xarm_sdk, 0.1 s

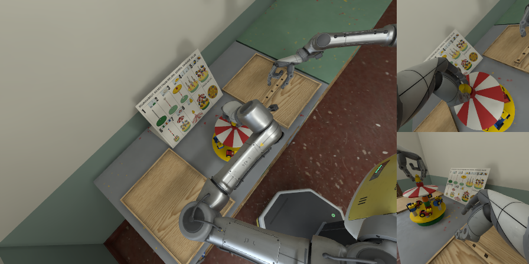R 570 -309 174, -15 64 -75, 89 42 17, 29, tips 13 20 134, 17 81 136, 7 47 80, -11 43 71. L 579 2 254, 0 1 -100, -96 30 0, 19, tips 15 -32 134, 26 -67 136, 7 -67 135, -11 -44 67. Base. Camera 340 355 1013, 38 -27 -89, -75 -65 -13
right.set_servo_cartesian([569.5, -309.5, 173.9, 167.0, -39.4, 123.3])
right.set_gripper_position(234)
right.move_thumb(13.5, 19.5, 134.0)
right.move_index(16.6, 81.4, 135.6)
right.move_middle(7.0, 47.2, 79.9)
right.move_ring(-10.6, 43.5, 71.2)
left.set_servo_cartesian([579.3, 1.8, 254.0, 179.8, 0.3, -107.2])
left.set_gripper_position(157)
left.move_thumb(15.5, -31.6, 133.7)
left.move_index(26.4, -66.9, 135.8)
left.move_middle(6.5, -66.9, 135.4)
left.move_ring(-10.6, -43.6, 67.5)
base.move(0.0, 0.0, 0.0)

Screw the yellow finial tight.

right.set_servo_cartesian([569.3, -309.5, 174.1, 167.0, -39.3, 123.3])
right.set_gripper_position(229)
right.move_thumb(13.6, 19.1, 133.9)
right.move_middle(7.0, 47.0, 79.4)
right.move_ring(-10.6, 43.8, 70.4)
left.set_servo_cartesian([578.6, 2.4, 254.1, 179.8, 0.1, -122.9])
left.set_gripper_position(32)
left.move_thumb(16.4, -48.7, 128.0)
left.move_index(24.4, -55.3, 132.0)
left.move_middle(6.4, -57.3, 131.5)
left.move_ring(-10.6, -43.6, 64.5)
